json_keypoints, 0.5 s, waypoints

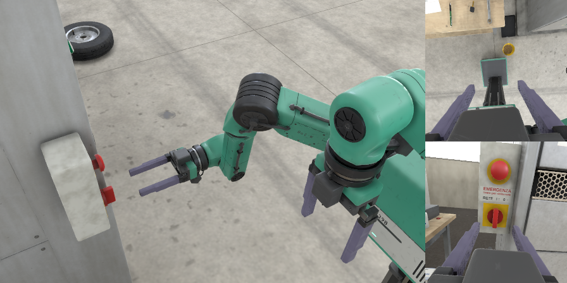R 480 -490 1126, 100 -3 -2, -3 -100 0, 60. L 327 -54 1378, 0 0 -100, 0 -100 0, 80. Camera 648 163 1902, -35 -62 -70, -87 49 1
{"right": {"points": [360.6, -487.2, 1129.0, 481.5, -450.2, 1126.5, 479.5, -530.2, 1126.2]}, "left": {"points": [326.9, -54.4, 1498.2, 326.7, -104.2, 1378.2, 326.7, -4.2, 1378.3]}}

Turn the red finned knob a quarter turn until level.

{"right": {"points": [361.9, -490.7, 1121.7, 481.9, -450.6, 1122.2, 482.0, -530.6, 1122.2]}, "left": {"points": [326.8, -54.0, 1498.2, 326.6, -104.0, 1378.1, 326.6, -4.0, 1378.2]}}
